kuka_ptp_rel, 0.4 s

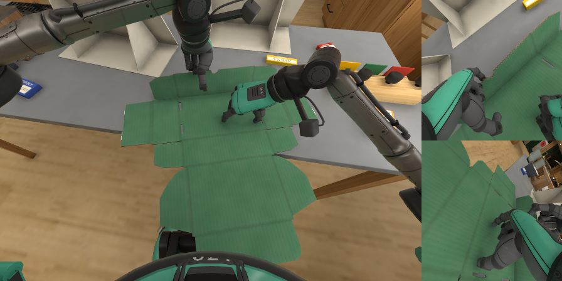R joints 43 44 -34 123 70 -77 -41, 452 -85 17, 22 -1 -98, 3 100 0, 51, tips 16 2 125, 16 94 126, 6 44 74, -10 41 66, -21 39 60. L joints 100 27 -83 97 69 -87 67, 537 15 67, -32 -1 -95, -95 3 32, 42, tips 15 -11 112, 15 -94 113, 6 -42 73, -10 -40 66, -21 -39 60. Torso joints 139. Base. Head 0 47. Camera 186 0 394, 47 0 -89, 0 -100 0

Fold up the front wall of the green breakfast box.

R: PTP_REL {A1 -0.15, A2 0.17, A3 0.12, A4 0.23, A5 0.05, A6 0.07, A7 0.03}
R: GRIP(35.2)
R: SET_thumb({thumb_x -0.5, thumb_y -2.2, thumb_z -0.7})
R: SET_index({index_x -1.1, index_y 0.3, index_z -0.7})
L: PTP_REL {A1 1.56, A2 -2.50, A3 1.06, A4 -14.65, A5 2.35, A6 -1.29, A7 -12.45}
L: GRIP(29.9)
L: SET_index({index_x 1.0, index_y 7.5, index_z -1.7})
